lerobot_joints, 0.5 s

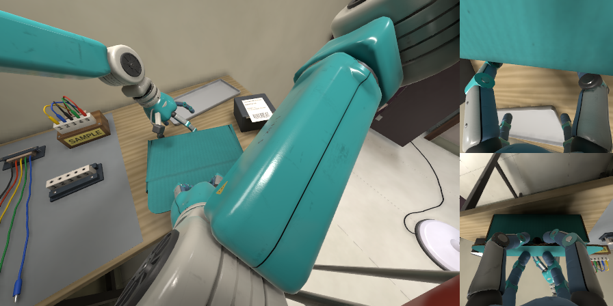R joints 57 5 -105 111 17 -104 81, 264 -7 113, 60 -2 -80, 58 70 42, 32, tips 0 -22 123, 23 0 123, 0 23 123, -23 0 123. L joints 68 8 -98 36 110 -42 -15, 536 23 53, 8 -33 -94, -68 68 -30, 126, tips 0 70 123, 69 0 123, 0 -69 123, -70 0 123. Torso joints 611. Base. Head -17 53. Camera 147 -22 397, 57 -18 -80, -30 -95 0
{"right_j1.pos": 56.6, "right_j2.pos": 5.3, "right_j3.pos": -105.3, "right_j4.pos": 110.9, "right_j5.pos": 17.4, "right_j6.pos": -104.1, "right_j7.pos": 80.7, "right_grip.pos": 25, "right_thumb_x.pos": 0.0, "right_thumb_y.pos": -22.2, "right_thumb_z.pos": 122.9, "right_index_x.pos": 22.8, "right_index_y.pos": 0.0, "right_index_z.pos": 122.9, "right_middle_x.pos": 0.0, "right_middle_y.pos": 22.9, "right_middle_z.pos": 123.3, "right_ring_x.pos": -22.6, "right_ring_y.pos": 0.0, "right_ring_z.pos": 123.0, "left_j1.pos": 68.1, "left_j2.pos": 8.1, "left_j3.pos": -98.0, "left_j4.pos": 36.3, "left_j5.pos": 109.9, "left_j6.pos": -42.1, "left_j7.pos": -14.5, "left_grip.pos": 100, "left_thumb_x.pos": 0.0, "left_thumb_y.pos": 70.1, "left_thumb_z.pos": 122.9, "left_index_x.pos": 68.9, "left_index_y.pos": 0.0, "left_index_z.pos": 123.4, "left_middle_x.pos": 0.0, "left_middle_y.pos": -69.4, "left_middle_z.pos": 123.1, "left_ring_x.pos": -69.7, "left_ring_y.pos": 0.0, "left_ring_z.pos": 123.1, "t1.pos": 611.5, "forward.pos": 0.0, "left.pos": 0.0, "turn_left.pos": 0.0, "pan.pos": -17.3, "tilt.pos": 53.2}

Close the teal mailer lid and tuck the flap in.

{"right_j1.pos": 52.6, "right_j2.pos": 1.4, "right_j3.pos": -112.4, "right_j4.pos": 103.0, "right_j5.pos": 9.4, "right_j6.pos": -103.8, "right_j7.pos": 84.1, "right_grip.pos": 24, "right_thumb_x.pos": 0.0, "right_thumb_y.pos": -22.0, "right_thumb_z.pos": 122.5, "right_index_x.pos": 22.5, "right_index_y.pos": 0.0, "right_index_z.pos": 123.2, "right_middle_x.pos": 0.0, "right_middle_y.pos": 21.4, "right_middle_z.pos": 123.2, "right_ring_x.pos": -21.5, "right_ring_y.pos": 0.0, "right_ring_z.pos": 123.0, "left_j1.pos": 68.2, "left_j2.pos": 8.5, "left_j3.pos": -98.1, "left_j4.pos": 37.5, "left_j5.pos": 109.7, "left_j6.pos": -42.0, "left_j7.pos": -14.2, "left_grip.pos": 100, "left_thumb_x.pos": 0.0, "left_thumb_y.pos": 70.0, "left_thumb_z.pos": 122.9, "left_index_x.pos": 71.3, "left_index_y.pos": 0.0, "left_index_z.pos": 122.5, "left_middle_x.pos": 0.0, "left_middle_y.pos": -69.9, "left_middle_z.pos": 123.3, "left_ring_x.pos": -70.0, "left_ring_y.pos": 0.0, "left_ring_z.pos": 123.4, "t1.pos": 611.4, "forward.pos": 0.0, "left.pos": 0.0, "turn_left.pos": 0.0, "pan.pos": -17.3, "tilt.pos": 53.2}
